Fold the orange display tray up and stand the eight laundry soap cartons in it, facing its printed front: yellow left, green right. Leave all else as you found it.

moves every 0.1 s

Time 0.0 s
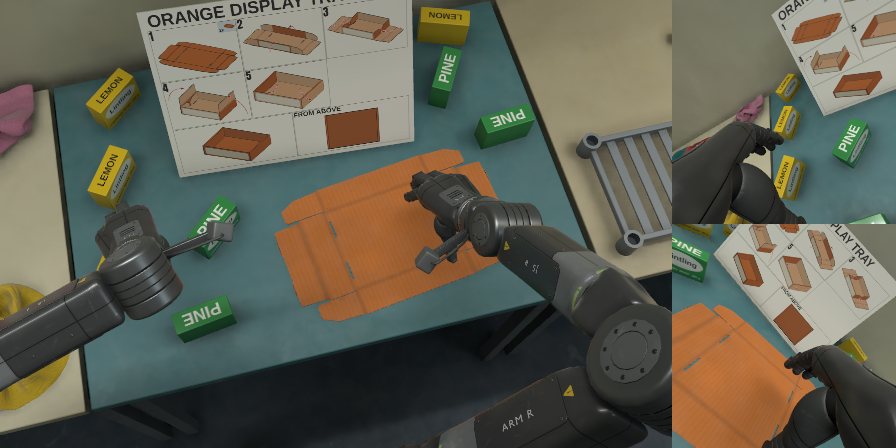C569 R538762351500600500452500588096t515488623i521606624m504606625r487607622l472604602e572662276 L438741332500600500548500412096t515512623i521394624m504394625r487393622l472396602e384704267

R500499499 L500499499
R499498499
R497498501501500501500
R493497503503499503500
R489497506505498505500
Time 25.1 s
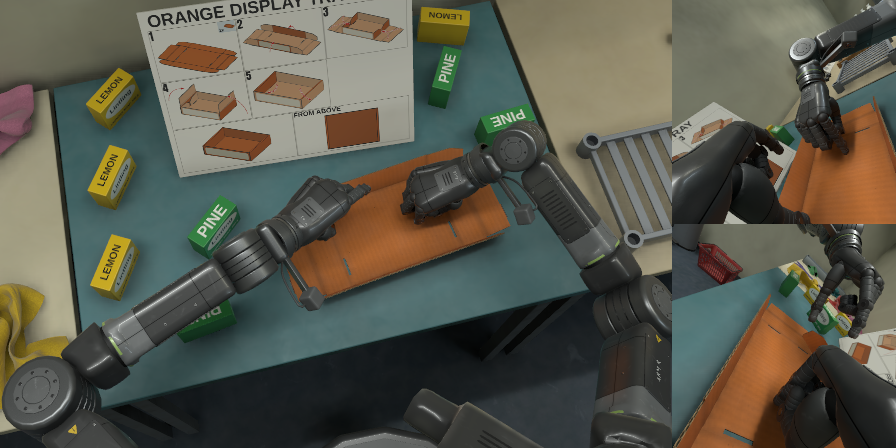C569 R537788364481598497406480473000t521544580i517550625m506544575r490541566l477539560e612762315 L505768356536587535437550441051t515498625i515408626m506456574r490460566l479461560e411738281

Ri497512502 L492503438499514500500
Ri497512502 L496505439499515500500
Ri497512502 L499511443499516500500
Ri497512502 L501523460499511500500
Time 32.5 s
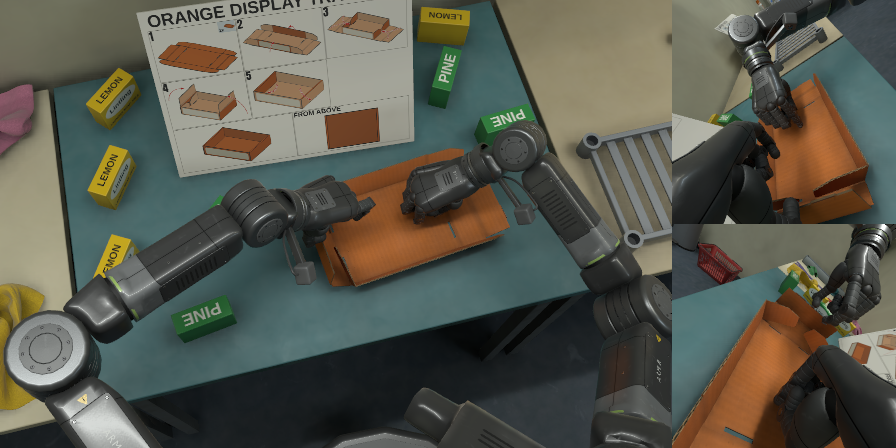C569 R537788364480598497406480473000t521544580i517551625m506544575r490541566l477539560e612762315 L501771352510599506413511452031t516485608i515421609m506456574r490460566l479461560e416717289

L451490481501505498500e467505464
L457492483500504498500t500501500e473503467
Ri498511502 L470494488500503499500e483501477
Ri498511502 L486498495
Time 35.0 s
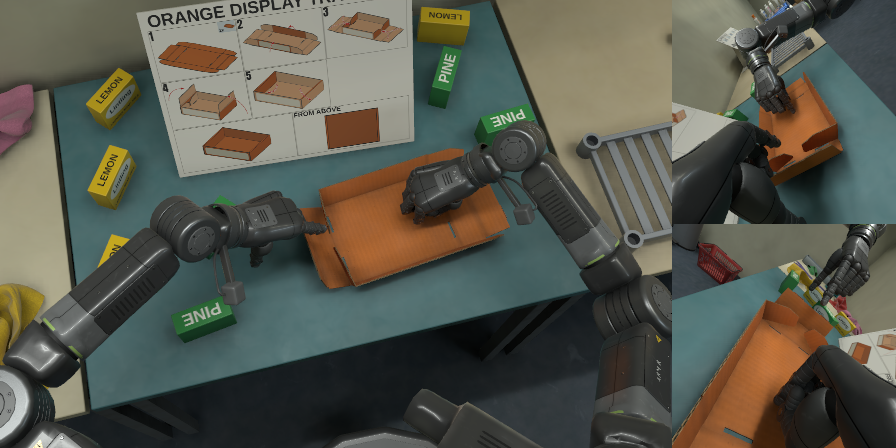C569 R537788364480598497406480473000t521544580i517551625m506544575r490541566l477539560e612762315 L483767345512599506411514457071t515512623i515396624m506456574r490460566l479461560e404719275

Ri498511502 Lt500489501i500507501
Ri498511502 Lt500485501i500512501
Ri498511502 Lt500488500i500513500
Lt500489500i500512500
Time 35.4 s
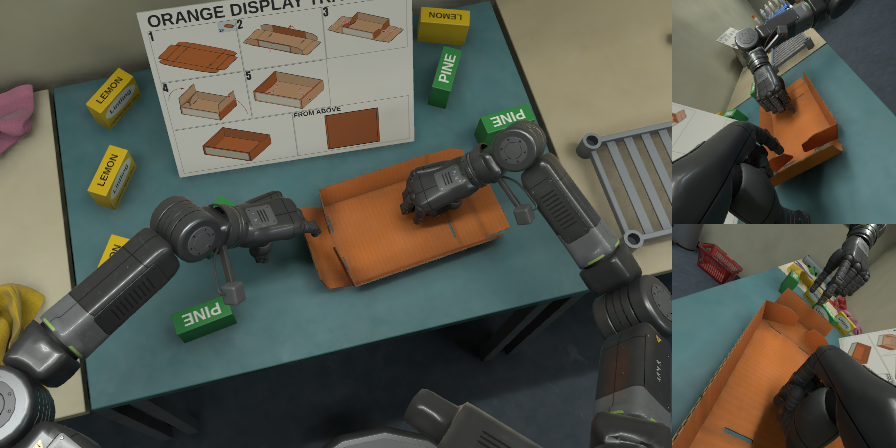C569 R537788364480598497406480473000t521544580i517551625m506544575r490541566l477539560e612762315 L483767345512599506411514457047t515495624i515410625m506456574r490460566l479461560e404719275

Lt500487500i500512500
Lt500487500i500512500
Lt500489500i500512500
Lt500491500i500511500
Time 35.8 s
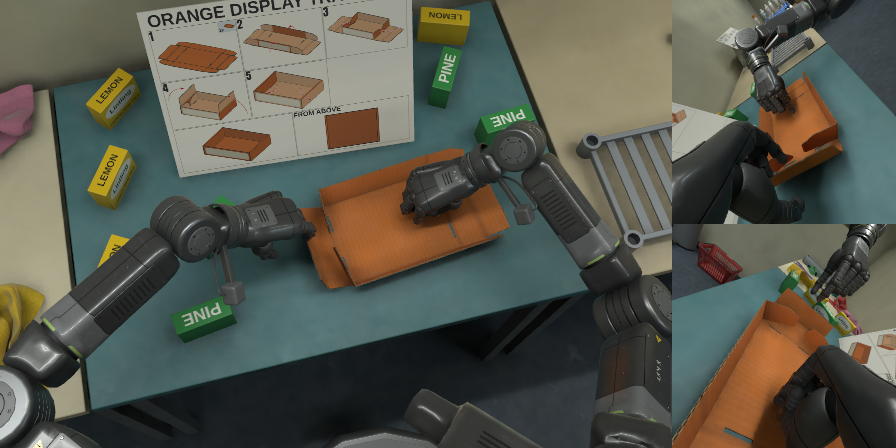C569 R537788364480598497406480473000t521544580i517551625m506544575r490541566l477539560e612762315 L483767345512599506411514457025t515481625i515425625m506456574r490460566l479461560e404719275

Lt500493500i500505500
Lt500498500i500504500
hold
Lt501491498i501512498m500500498r500500498l500500499
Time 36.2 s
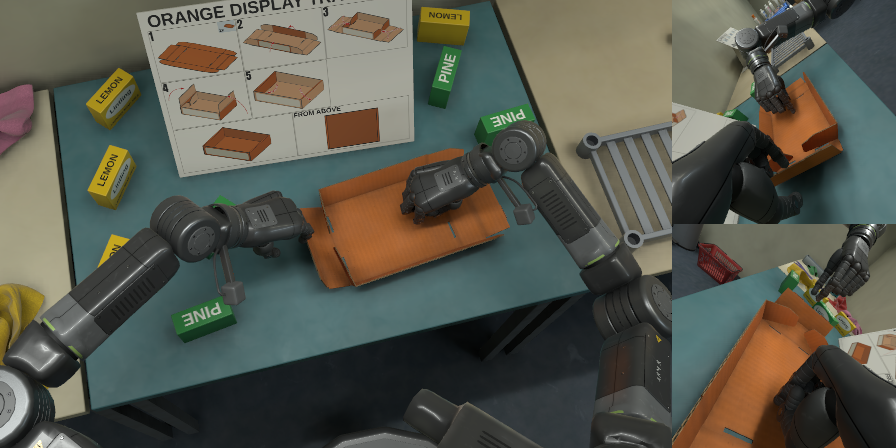C569 R537788364480598497406480473000t521544580i517551625m506544575r490541566l477539560e612762315 L483767345512599506411514457018t515477625i515431626m506456574r490460566l479461560e404719275

Lt500498499i500503499m500500499r499500500l501500500
L499501501t499500500i499498500m500500501
L495512500501501498500t499503501m500500501r500500501
L491525499502501495500
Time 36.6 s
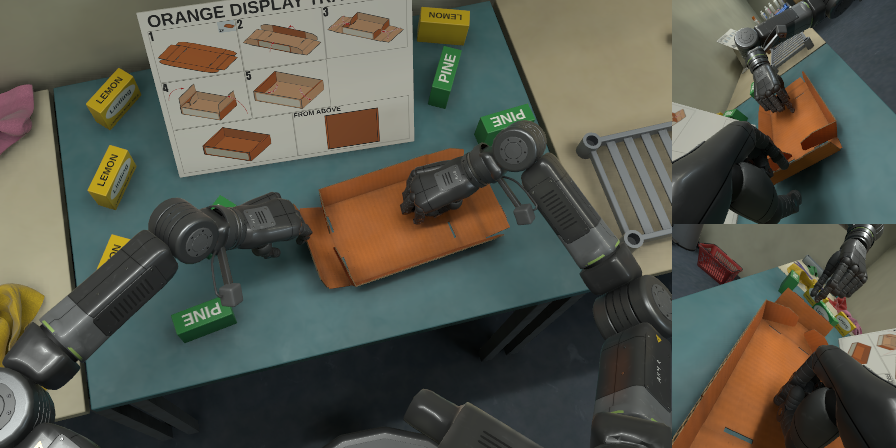C569 R537788364480598497406480473000t521544580i517551625m506544575r490541566l477539560e612762315 L482768345513599507411515458016t515475624i515432625m506456574r490460566l479461560e404720275

L493530499502501495500
L499525501502500496500
L509513504502500497500
L515502506501500497500
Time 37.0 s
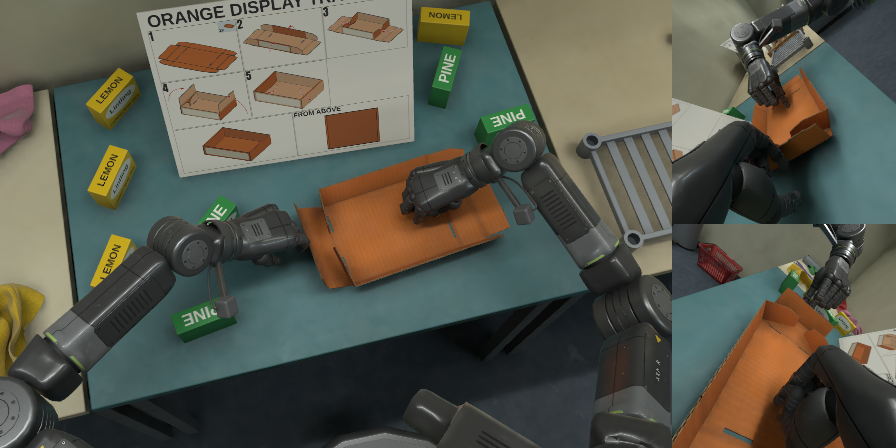C569 R537788364481598497406480473000t521544580i517550625m506544575r490541566l477539560e612762315 L483778345520598509412522459016t515475624i515431625m506456574r490460566l479461560e403727273

L520493508501500497500e507497512
L521490509501500497500
L523490509502500497500
L523492509502500497500
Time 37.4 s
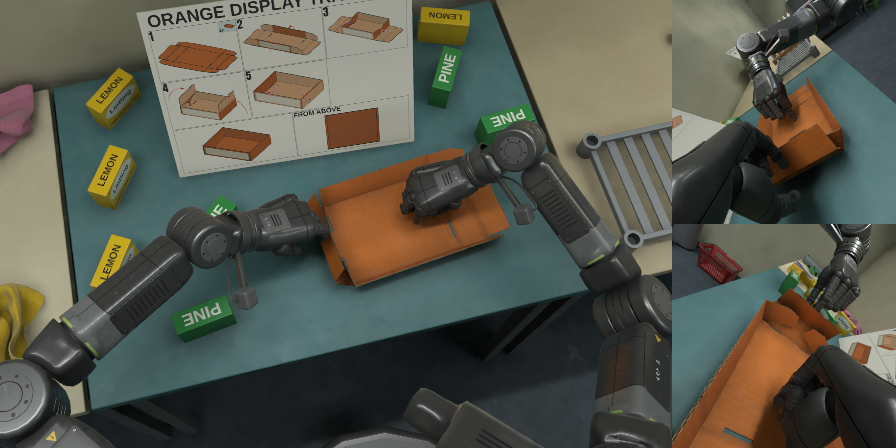C569 R537788364480598497406480473000t521544580i517550625m506544575r490541566l477539560e612762315 L491774348524596511413526459016t515475624i515432625m506456574r490460566l479461560e406726278

L521496508501500497500
L519500507501500497500
L513505505502500496500
L508509503503500495500
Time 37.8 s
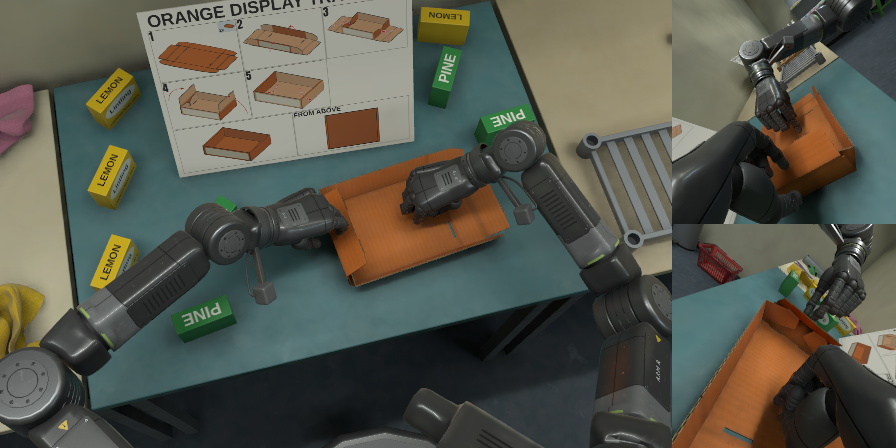C569 R537788364480598497406480473000t521544580i517551625m506544575r490541566l477539560e612762315 L498774351528595514414531460016t515475624i515432625m506456574r490460566l479461560e409728282

L503511502502500496500i500498501
L502512502
L500512501
L499513501
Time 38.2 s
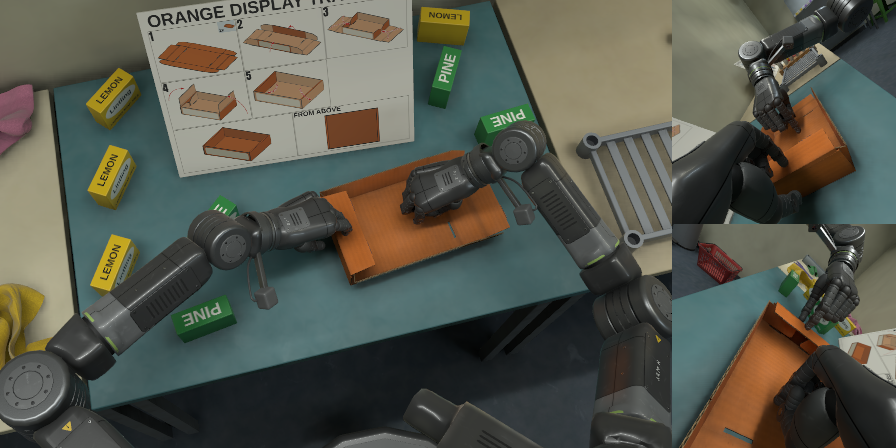C569 R537788364480598497406480473000t521544580i517551625m506544575r490541566l477539560e612762315 L499778351531594515415535461018t515475624i515428626m506456574r490460566l479461560e410732281

L499512501i500503499e501502500
L502510502i500504499e503500503
L505508503i500505499e505500505
L508509504i500505499e507501508
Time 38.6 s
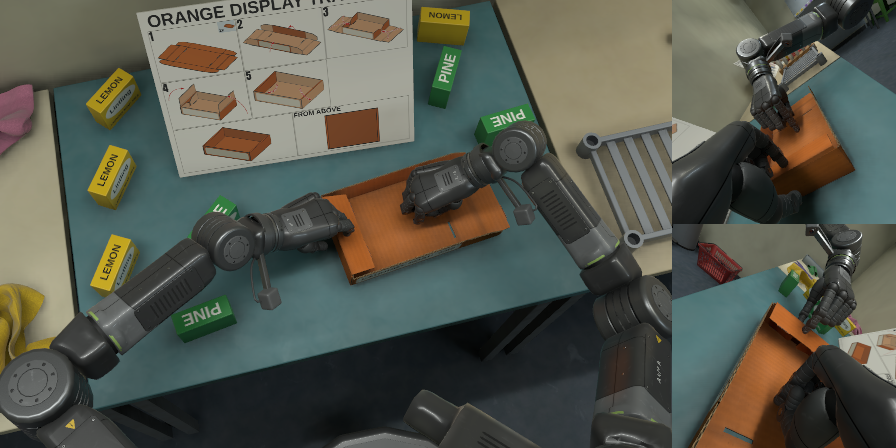C569 R537788364481598497406480473000t521544580i517551625m506544575r490541566l477539560e612762315 L501779352532594516415535461017t515475624i515430625m506456574r490460566l479461560e411733282

L510511504i500504500
L511513504
L507511503
hold
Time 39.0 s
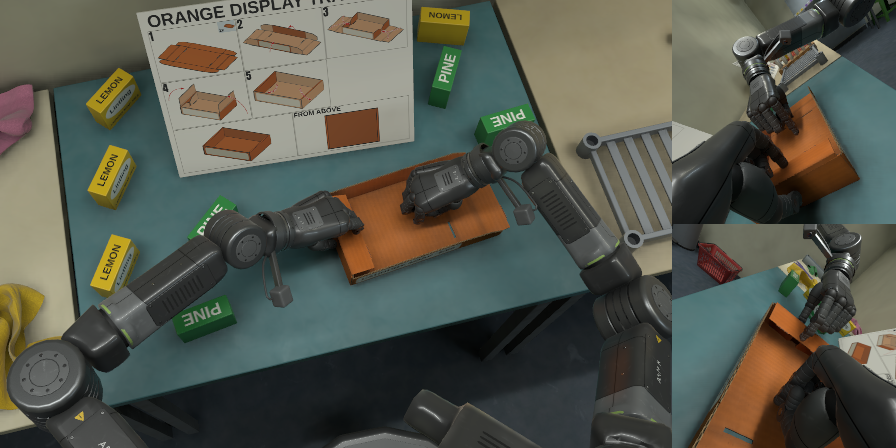C569 R537788364480598497406480473000t521544580i517551625m506544575r490541566l477539560e612762315 L504781353532593516415536461017t515476625i515430625m506457574r490460566l479461560e413733285

hold
L500507501i500504500
L500506501
L500505501i501504500
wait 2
L499507500t500498499
